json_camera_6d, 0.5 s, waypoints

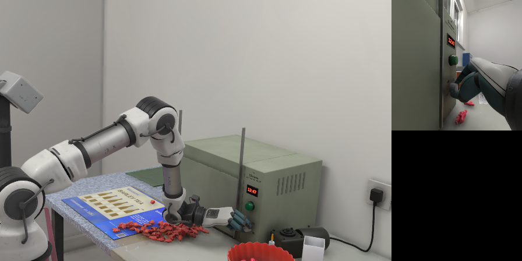R 162 318 1510, 80 55 24, 53 -47 -71, 6, tips 15 31 124, 16 62 125, 7 44 67, -10 40 59. Camera 693, 6 -98 -21
{"arm": {"position": [0.162, 0.318, 1.510], "rotation": [0.278, -0.696, 0.662, 0.526, -0.467, -0.711], "gripper": 0.006, "thumb": [0.015, 0.031, 0.124], "index": [0.016, 0.062, 0.125], "middle": [0.007, 0.044, 0.067], "ring": [-0.010, 0.040, 0.059]}}

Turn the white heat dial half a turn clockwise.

{"arm": {"position": [0.163, 0.316, 1.509], "rotation": [0.347, -0.817, 0.461, 0.610, -0.177, -0.772], "gripper": 0.000, "thumb": [0.020, 0.070, 0.104], "index": [0.023, 0.023, 0.103], "middle": [0.007, 0.044, 0.064], "ring": [-0.010, 0.042, 0.057]}}
